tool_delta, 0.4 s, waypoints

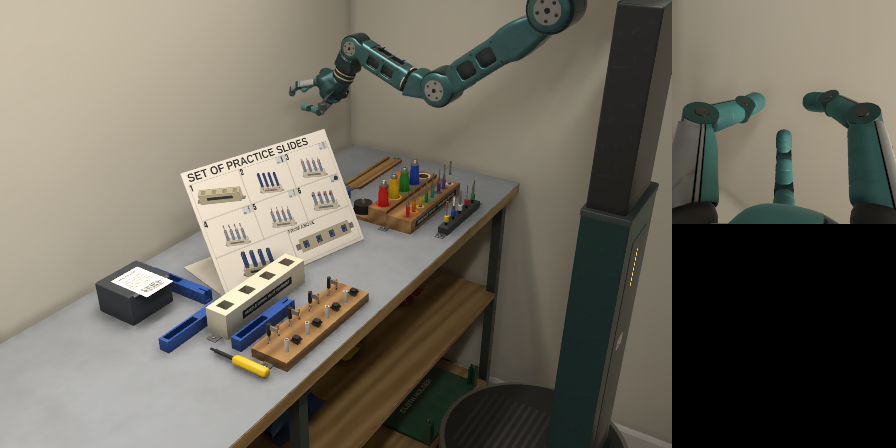R -109 641 2026, -76 42 49, -31 -91 28, 45, tips 0 -31 152, 27 15 152, -27 15 153. Base. Camera 922, -1 46 89, 100 2 0

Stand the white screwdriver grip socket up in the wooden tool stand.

R562530503489541448499i500500500m500500500 B500500500
